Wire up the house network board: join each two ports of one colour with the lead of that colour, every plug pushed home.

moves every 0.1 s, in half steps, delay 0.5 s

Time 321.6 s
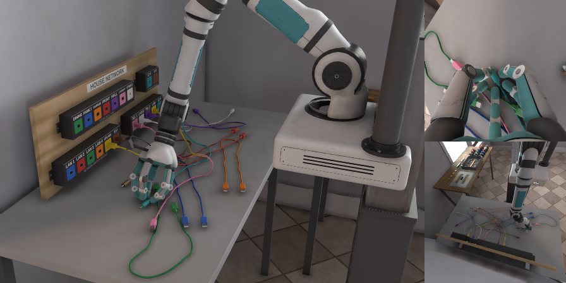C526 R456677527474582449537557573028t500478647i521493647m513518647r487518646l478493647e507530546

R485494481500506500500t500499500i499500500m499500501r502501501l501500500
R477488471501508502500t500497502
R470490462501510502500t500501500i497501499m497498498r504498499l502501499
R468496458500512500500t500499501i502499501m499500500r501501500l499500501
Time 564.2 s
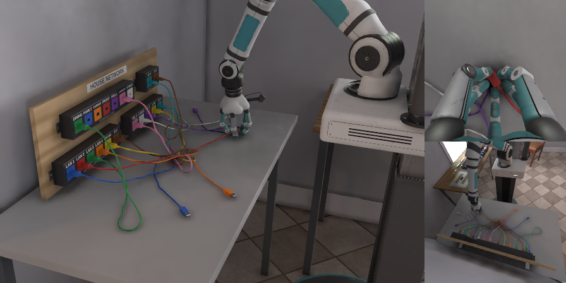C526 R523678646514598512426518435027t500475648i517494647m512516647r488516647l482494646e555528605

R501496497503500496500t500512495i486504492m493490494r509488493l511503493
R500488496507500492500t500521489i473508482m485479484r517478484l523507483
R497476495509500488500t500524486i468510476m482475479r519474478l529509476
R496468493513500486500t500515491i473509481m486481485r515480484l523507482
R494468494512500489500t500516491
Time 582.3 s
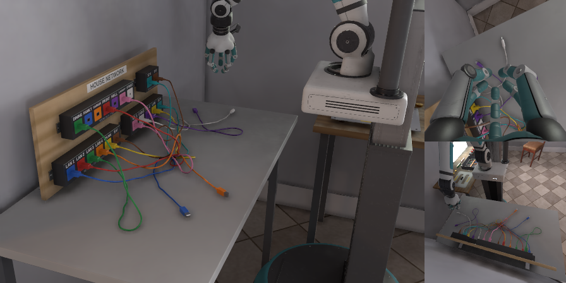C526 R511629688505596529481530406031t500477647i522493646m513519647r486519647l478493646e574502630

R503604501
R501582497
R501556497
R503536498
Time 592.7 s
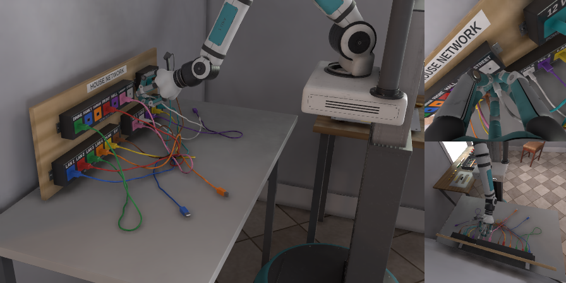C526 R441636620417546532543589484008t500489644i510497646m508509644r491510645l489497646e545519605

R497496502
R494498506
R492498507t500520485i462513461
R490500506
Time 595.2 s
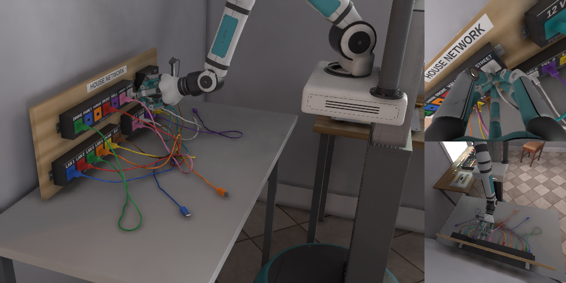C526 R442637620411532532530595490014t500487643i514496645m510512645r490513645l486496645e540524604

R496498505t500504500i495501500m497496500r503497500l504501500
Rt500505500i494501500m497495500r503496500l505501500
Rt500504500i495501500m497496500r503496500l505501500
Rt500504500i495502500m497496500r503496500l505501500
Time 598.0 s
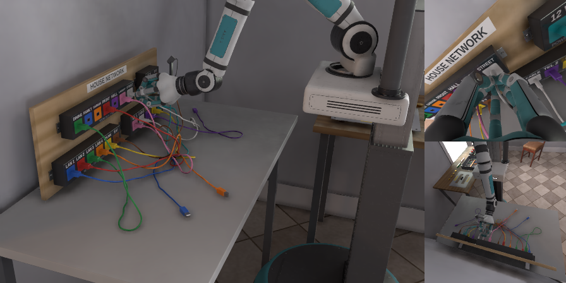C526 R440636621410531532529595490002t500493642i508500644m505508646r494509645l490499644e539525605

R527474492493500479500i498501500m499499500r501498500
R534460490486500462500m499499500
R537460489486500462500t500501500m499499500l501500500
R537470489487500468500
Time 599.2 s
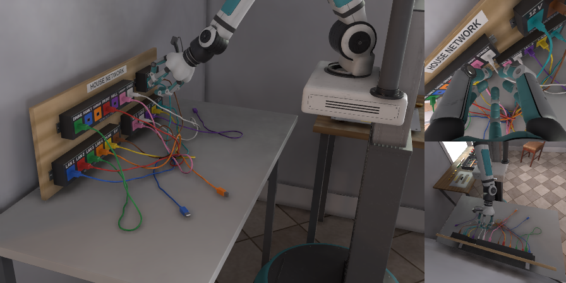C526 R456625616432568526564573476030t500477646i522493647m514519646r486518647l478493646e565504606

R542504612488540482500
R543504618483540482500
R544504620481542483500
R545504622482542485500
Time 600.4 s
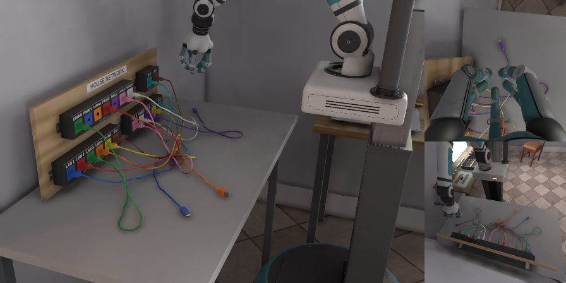C526 R485630686490596526534528410030t500477646i522493647m514519646r486518647l478493646e564508632

R491592500501500502500
R495566498
R499540498
R502522499
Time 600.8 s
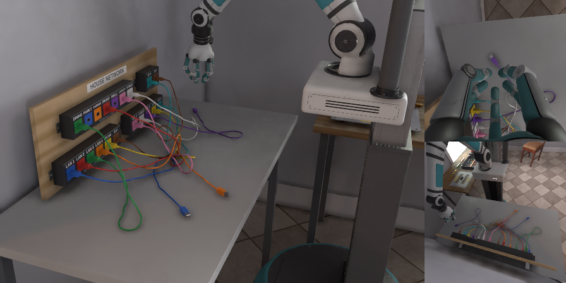C526 R487651699496598520522520405030t500477646i522493647m514519646r486518647l478493646e553521645

R502508499
R502502499
hold
hold
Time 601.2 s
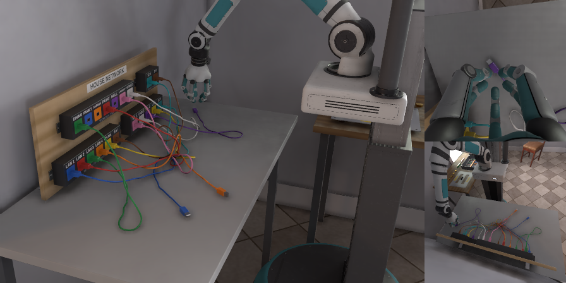C526 R485667699496598520522520405030t500477646i522493647m514519646r486518647l478493646e546530649

hold
R499514507500498500500
R497530515500494500500
R496536518
R499532514497498499500
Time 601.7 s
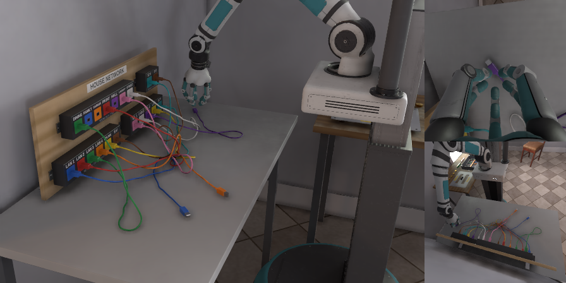C526 R485668699495598520522521405030t500477646i522493647m514519646r486518647l478493646e546531649

R500524509496500500500
R500518504496500500500
R501510502
R502504499
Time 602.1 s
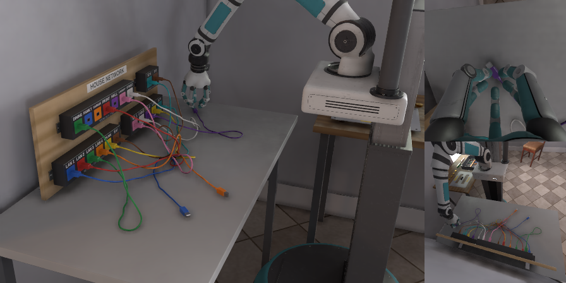C526 R484673702495598520524520405030t500477646i522493647m514519646r486518647l478493646e544535652

hold
hold
R503502496i497501500m499498500r502498500l502501500
R503502494i495502500m497496500r503496500l504502500
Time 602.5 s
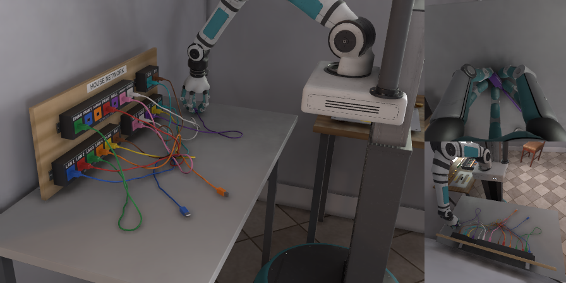C526 R484678703496598517525518405030t500477646i522493647m514519646r486518647l478493646e542539654

hold
Rt500501500i495502500m497496500r503496500l505501500
Ri495502500m500501500r501500500l505501500
Ri495501500m500501500l505501500
Ri494502500l505502500
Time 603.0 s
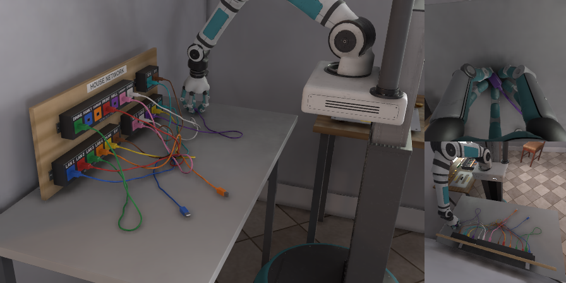C526 R484678703495598517525518405029t500475647i520493647m513517647r487517647l479493647e542539654

R503502498i499500499l505502499
R503494496504500500500t500506497i492502495m495494496r505494496l506502496
R504486495511500503500t500516492i479506486m487482488r514482487l519506487
R503472494516500505500t500524486i467510474m481473477r520472476l530509476
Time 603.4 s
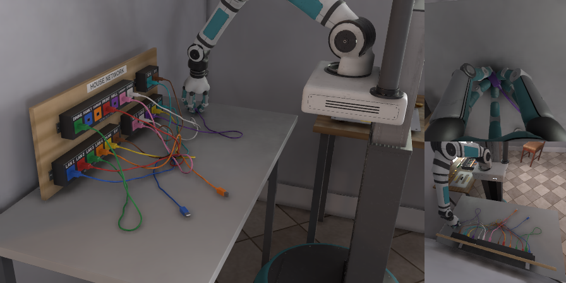C526 R484678702495598518525518405028t500475647i515495647m512516647r488515647l485495647e542539654

R504466491519500505500t500524485i465511471m480472475r521472474l533510473
R503470489516500505500m481476477r519476477
R502478492511500503500t500523485
R503488496m482478479
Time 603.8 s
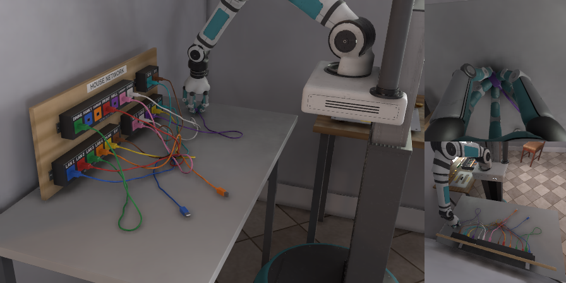C526 R484677702495598521525522406023t500478646i514496647m511515646r489514646l487496646e543537652

hold
hold
hold
R521472479503488501500
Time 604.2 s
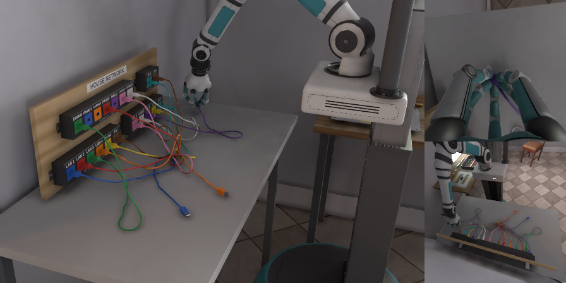C526 R484671701492594532524533409015t500478646i513497646m509509643r491508643l488497646e544531648

R542444456505476502500t500529480i462511464m479475473r521474472l537510466
R554422436506466503500t500530479i460511462m478474471r522473470l538511464
R554418424506462503500l538511463
R544420411506462503500
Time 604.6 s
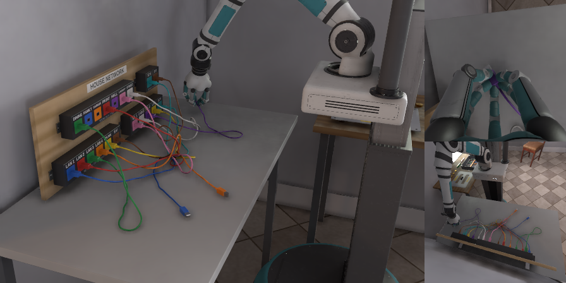C526 R484670701491594533524534409015t500478646i513497646m509508643r492508643l488497646e544531648

R530426401504464503500
R519432394504466503500
R510438391504468503500
R504442388501470502500
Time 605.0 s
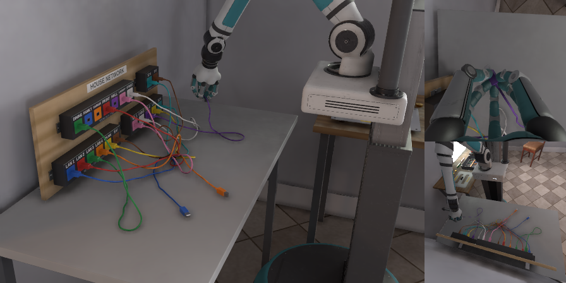C526 R494656688481592534543539419014t500478646i513497646m509508642r492508642l488497645e557514638

R499444386501470502500
R484454385502470503500
R470464384502472503500
R455476386501476502500
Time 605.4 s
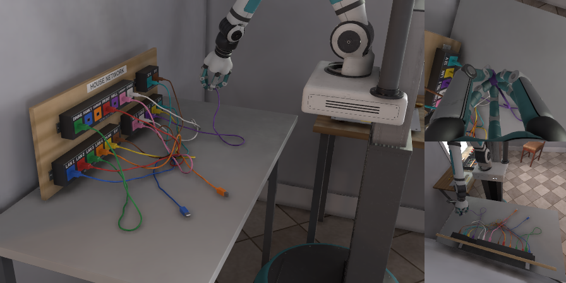C526 R498640665471590532562543434014t500478646i513497646m509508642r492508642l488497645e573502623

R442486388499478503500
R437490391500478504500
R435492392500478504500
R429496397500480504500
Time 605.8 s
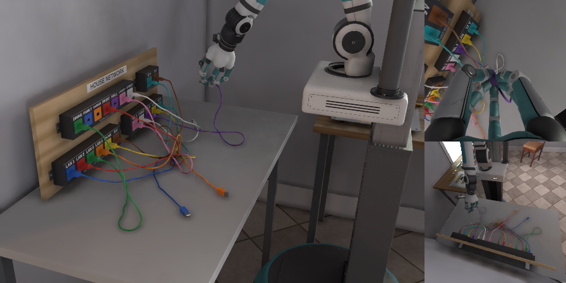C526 R495630640462589527573546450014t500478646i513497646m509508642r492507642l488497645e584497614

R419500408500484504500
R405508424501490506500
R394518440501494506500
R385524458499496507500
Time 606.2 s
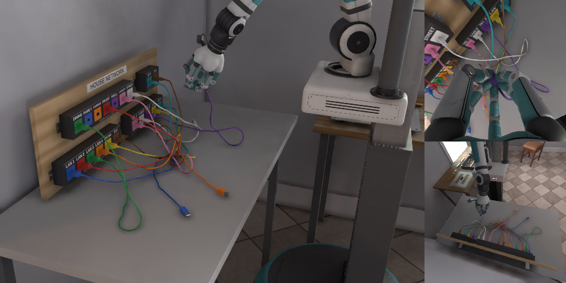C526 R481627615456587521580548464014t500478646i513497646m509508642r492507642l488497645e579498608

R386526472499498507500
R404522492501500506500
R428516506
R455510514
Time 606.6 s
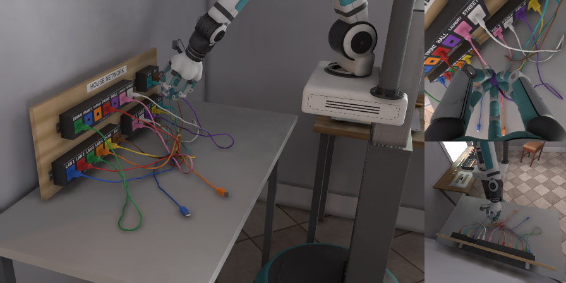C526 R461629598452586519581552471014t500478646i513497646m509508642r492508642l488497645e563505601

R473506513
R487500510
R497498504
hold
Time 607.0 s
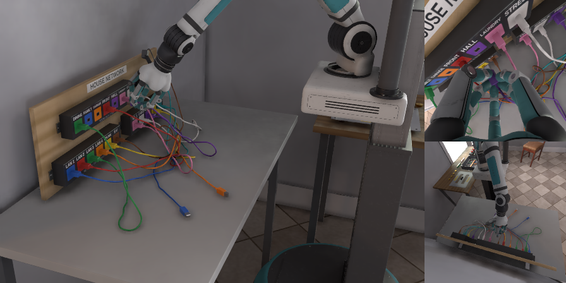C526 R439635594449584519579554472014t500478646i513497646m509507642r492507642l488497645e548516598

R503498501
hold
hold
hold
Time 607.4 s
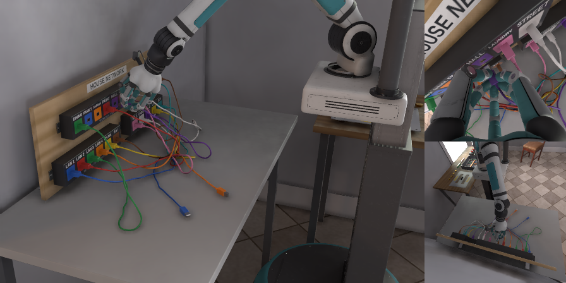C526 R435636596449584519579554472014t500478646i513497646m509507642r492507642l488497645e545519599

R496498505500498504500
R490500508501498506500
R490500508500498504500
R492498507
R496498505
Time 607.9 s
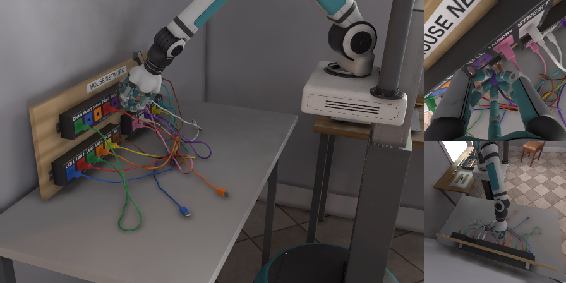C526 R435636596449584519579555472014t500478646i513497646m509507642r492507642l488497645e545519599

R495498503
R495496503
R493498504498500497500
R490496506499500494500
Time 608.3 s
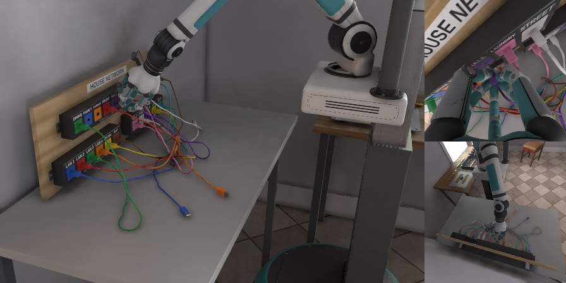C526 R433637597446582518578557473014t500478646i513497646m509507642r492507642l488497645e544520599

R488496507499500494500
R491496505498500497500
R491498505498500497500
hold
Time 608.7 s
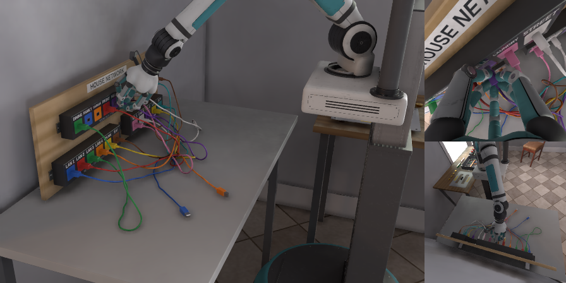C526 R432636597446582518578557473014t500478646i513497646m509508642r492508642l488497646e543521600

hold
hold
R498500501t500528482i463511467m480477476r520476475l535510468
R503498501499500503500t500517491i479506484m489489490r511488490l520505485
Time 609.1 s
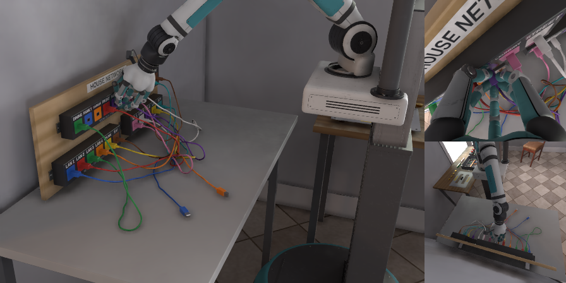C526 R430636597449585517580553472014t500478646i513497646m509508642r492508642l488497646e542522600

R504500500503500510500t500504498i500499497m500505501r499504501l499499497
R505500502506500515500t500499501i509496501m505511505r495511505l491496501
R505500502506500519500i510496501m505512505r494512505l490496501
R507502501506502519500t500498501i510495501m505511504r495511504l490495502
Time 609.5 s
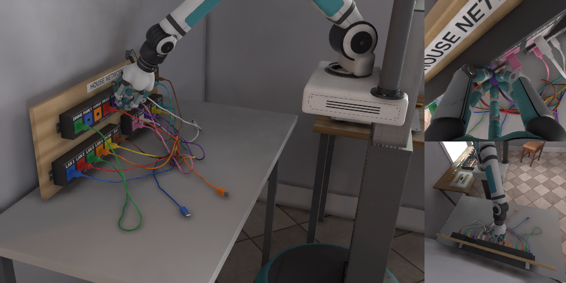C526 R430636597450585517580553472014t500478646i513497646m509508642r492508642l488497646e542522600

R508502498506502519500i504498500m502504501r498505501l496498501
R506502499508500518500m501500500r500501500
R506500499509500520500i499501500m499498499r501498499l501501500
R507502501509500525500m499498500
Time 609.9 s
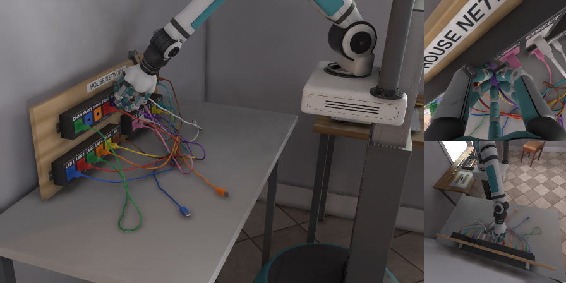C526 R430636598442579520575561474025t500478646i519494646m512516646r488516646l481494646e544520599

R509502500509500529500
R508502498510502531500l501500500
R507502496512502534500
R506504499508500527500
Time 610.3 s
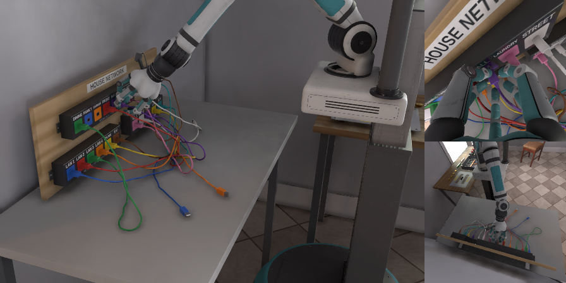C526 R431637597432569525565573478032t500476647i523492646m514520647r486520647l477492647e544520597

R504500500503498514500
hold
hold
hold
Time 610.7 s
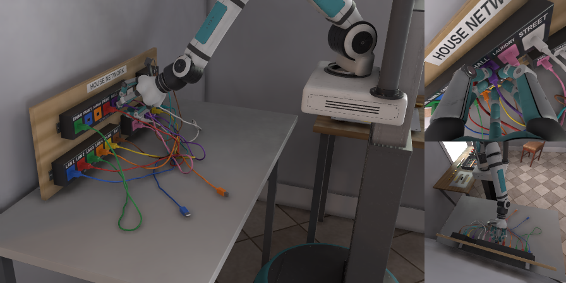C526 R432637597418549530547587484030t500476647i522493646m513518647r487519646l478493647e542524594

R503498501t500504500i497501500m497497500r502497500l503501500
R504498500t500505500i496501500m497495500r503496500l505502500
Rt500506500i496501500m497495500
R503496501t500506500i496501500m496495499r503496500l505502500
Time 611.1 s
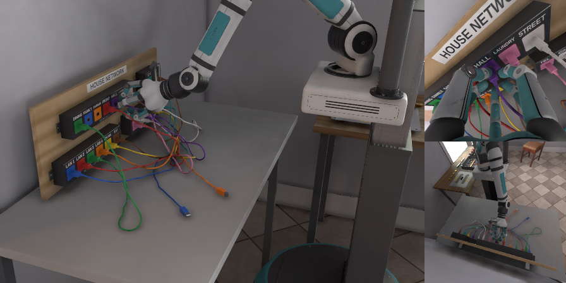C526 R432637597415544530541590486030t500476647i522493646m513518647r487519646l478493647e541525593

R499496503t500506500i496501500m496495499r503496500l505502500
R497496504t500500499i496501500m496495499r503496500l505501500
R494496506i495501500m497496500r503496500l505502500
R490496506i495502500m501500500r503496500l503501500
R483494507t500507497i492503495m495492495r505492495l510503494
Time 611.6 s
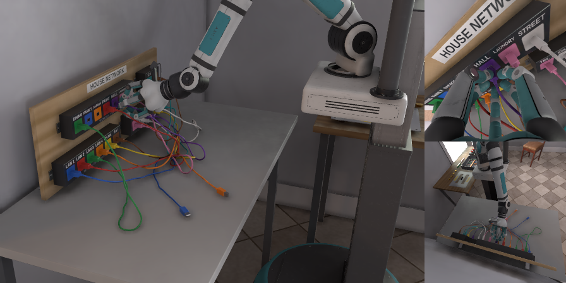C526 R432637597415544530542590486020t500482647i518494646m510514647r489515647l483495647e541525593

R480492509t500522488i473509479m483476478r516476479l528508478
R478490510t500532476i460512460m475465459r524466459l541512459
R475492512t500534472i457511454m474462451r525464452l543511452
R476492511t500532473i458510456m475462452r524464453l543509454
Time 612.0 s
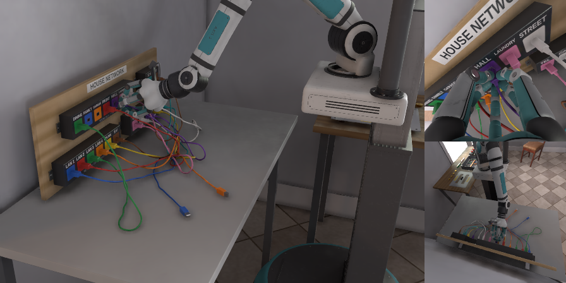C526 R431637597415544530542590486014t500482646i515495647m507512647r492512647l486496648e541525593

R479494512t500531475i458509458m475462454l542507456
R481496511t500530475m475463453r524464455
hold
hold
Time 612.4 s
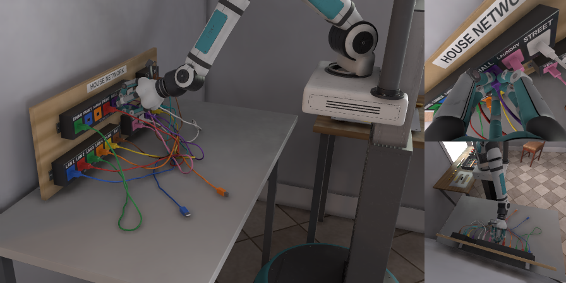C526 R429636598416544530542590486008t500488644i513500644m505511645r495511645l489501644e540526594

hold
hold
hold
R494496506t500516489i475505482m485477480r515477480l526504481
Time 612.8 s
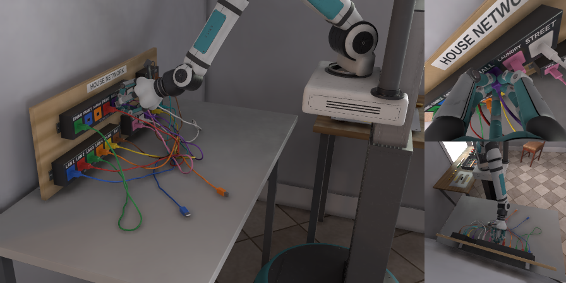C526 R428636598415544530542590486008t500489643i513501644m505511646r495511645l489501644e539526594

R501498502t500499500i499500500m500499500r500499500l501500500
R501498502i501500500m500501500r500501500l499500500
R501498502
R503498501501502502500t500500499i500500499m500499499r500499499l500500499
R509500500500500504500t500499500i500500499m500499499r500499499
R512500498500500504500l500499499
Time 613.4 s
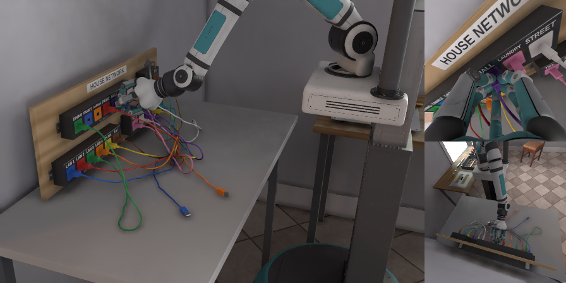C526 R428636598415544530541590486010t500488643i514501644m506512646r494512646l488501645e539526594

R515500498502500503500
R515498498503500505500t500501499l501500499
R512500498
R512500498500500504500t500502498
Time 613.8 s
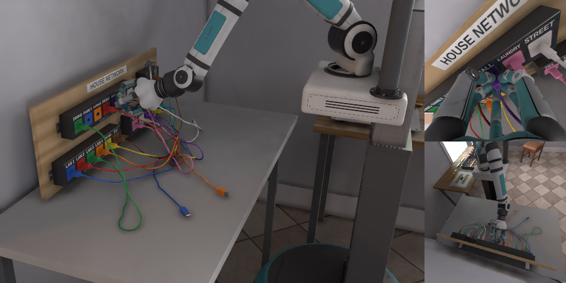C526 R428636598415542530540591486014t500486643i516501645m507514647r493514647l486501645e539526594

R512500498500500504500
hold
R504498503501500502500
Rt500501500
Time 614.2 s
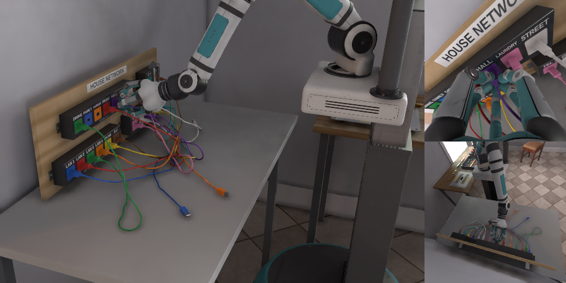C526 R431637597413539531537592487014t500485643i516501644m507513646r493514646l485500644e539527593

hold
hold
R503498501
Rt500492504i500494502m500496500r500497500l500495502
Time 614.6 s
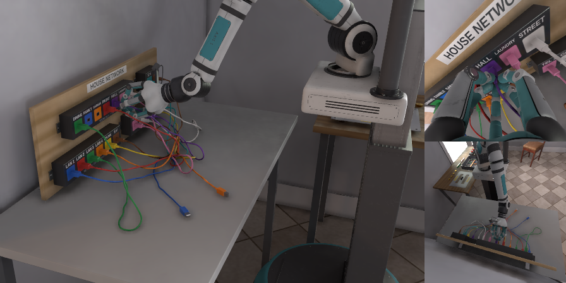C526 R432637597413537531535593487013t500486642i516501644m507513646r493513646l486500644e539527592

Ri498495502m499495500r501495500l502496502
Ri498496502l502497502
Ri497499501m497496500r502496500l503500501
Ri496501501m497496500r503496500l499499501
Ri500499500m496495500r503496500l499499500
Rm495494501r505494501
Rm494493500r505493500
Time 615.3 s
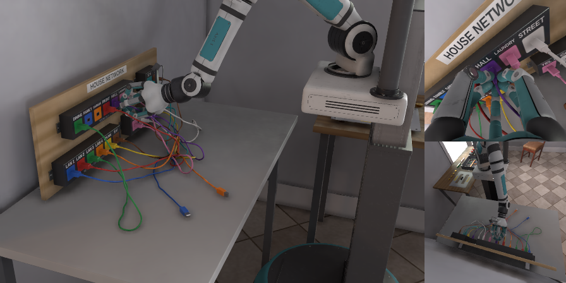C526 R432637597413537531535593488014t500480646i516496646m507510647r492511647l486496646e539527592

Ri499500499m496496498r506493499l502500499
Rt500505497i491503495m492491491r508491491l509503495
Rt500505498
Ri492503496m492492492
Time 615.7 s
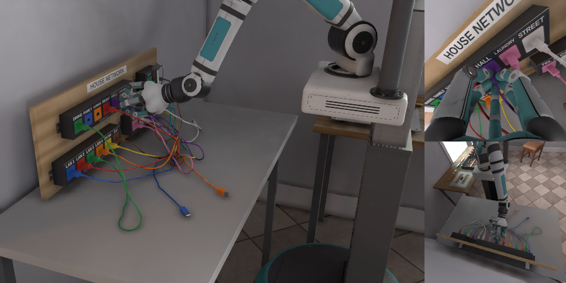C526 R432637597413537531535593488012t500479646i514496647m506508648r493508648l486496647e539527592

Ri495503497m492492494r508492494
Rm492492495r508491496l506503497
hold
hold
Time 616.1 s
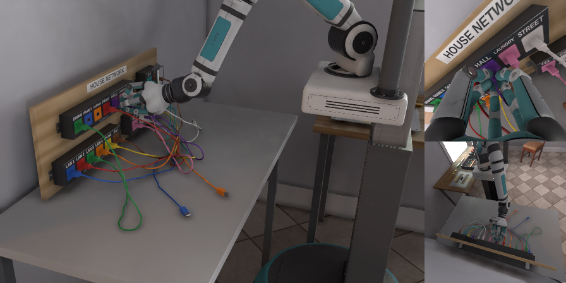C526 R432637597413537531535593488007t500481645i513495646m506505649r494505649l488495646e539527592

Ri494502497m491491495r509491495
hold
R497496504t500502499
R493494504
